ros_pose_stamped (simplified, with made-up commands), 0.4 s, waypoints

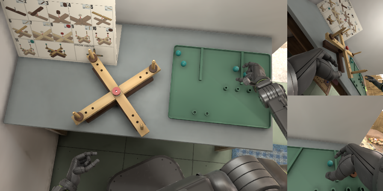R 362 -529 82, 38 29 -88, 60 -80 0, 31, tips 13 9 105, 12 69 106, 6 36 62, -8 33 55, -18 32 50. L 287 110 107, 1 -100 1, -91 0 41, 8, tips 12 -25 105, 13 -54 106, 6 -37 62, -8 -33 55, -18 -33 50. Base. Camera 186 -37 1130, 23 -10 -97, -40 -92 0
right_pose: {position: {x: 0.3617, y: -0.5288, z: 0.0824}, orientation: {x: -0.920, y: -0.308, z: -0.230, w: 0.078}}
right_gripper: {position: 0.0310}
right_thumb: {thumb_x: 0.0129, thumb_y: 0.0092, thumb_z: 0.1048}
right_index: {index_x: 0.0123, index_y: 0.0693, index_z: 0.1057}
right_middle: {middle_x: 0.0057, middle_y: 0.0363, middle_z: 0.0619}
right_ring: {ring_x: -0.0082, ring_y: 0.0334, ring_z: 0.0550}
right_little: {little_x: -0.0177, little_y: 0.0324, little_z: 0.0503}
left_pose: {position: {x: 0.2868, y: 0.1095, z: 0.1071}, orientation: {x: 0.592, y: -0.380, z: 0.388, w: 0.596}}
left_gripper: {position: 0.0078}
left_thumb: {thumb_x: 0.0123, thumb_y: -0.0249, thumb_z: 0.1046}
left_index: {index_x: 0.0126, index_y: -0.0536, index_z: 0.1058}
left_middle: {middle_x: 0.0056, middle_y: -0.0370, middle_z: 0.0623}
left_ring: {ring_x: -0.0084, ring_y: -0.0334, ring_z: 0.0550}
left_little: {little_x: -0.0179, little_y: -0.0326, little_z: 0.0498}
base: {forward: 0.0000, left: 0.0000, turn_left: 0.000}

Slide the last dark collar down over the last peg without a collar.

right_pose: {position: {x: 0.3188, y: -0.6103, z: 0.0583}, orientation: {x: -0.948, y: -0.210, z: -0.234, w: 0.051}}
right_gripper: {position: 0.0314}
right_thumb: {thumb_x: 0.0130, thumb_y: 0.0086, thumb_z: 0.1048}
right_index: {index_x: 0.0123, index_y: 0.0695, index_z: 0.1058}
right_middle: {middle_x: 0.0057, middle_y: 0.0363, middle_z: 0.0620}
right_little: {little_x: -0.0175, little_y: 0.0324, little_z: 0.0505}
left_pose: {position: {x: 0.2870, y: 0.1095, z: 0.1070}, orientation: {x: 0.592, y: -0.380, z: 0.388, w: 0.596}}
left_thumb: {thumb_x: 0.0122, thumb_y: -0.0249, thumb_z: 0.1046}
left_index: {index_x: 0.0121, index_y: -0.0538, index_z: 0.1058}
left_middle: {middle_x: 0.0056, middle_y: -0.0370, middle_z: 0.0618}
left_ring: {ring_x: -0.0085, ring_y: -0.0334, ring_z: 0.0551}
left_little: {little_x: -0.0176, little_y: -0.0326, little_z: 0.0499}
